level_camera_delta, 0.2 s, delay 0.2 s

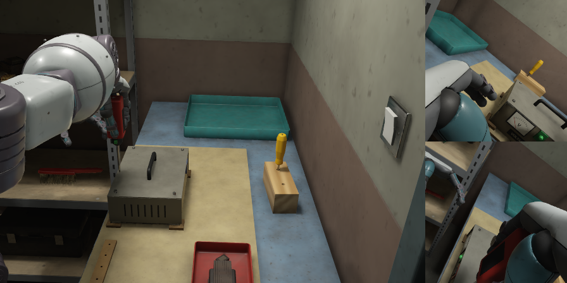R -240 469 1002, 3 100 2, 15 -2 99, 35, tips 14 28 152, 34 82 154, 10 85 155. L -393 617 1230, 57 39 -72, -78 0 -62, 105, tips 22 5 153, 30 -121 155, 6 -121 154. Base. Camera 1549, 1 45 89, 100 -3 0

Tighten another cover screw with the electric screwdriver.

R499509448500485501485t503534490i498485495m498481492 L499501500500500500499t500500500m500500500 B500500500
